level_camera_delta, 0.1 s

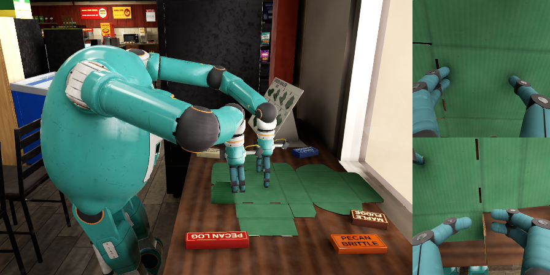R 95 473 907, 9 100 -2, -4 -2 -100, 29, tips 0 -24 130, 12 22 131, -12 22 131. L 205 508 1070, 1 100 -1, -3 -1 -100, 103, tips 0 57 146, 12 -62 146, -12 -64 146. Base. Camera 527, 0 32 95, 100 1 0

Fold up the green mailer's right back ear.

R534500490503500505511t500494501i500506500m500506500 L500518502501500501506t500505500i500499500m500501500 B500500500
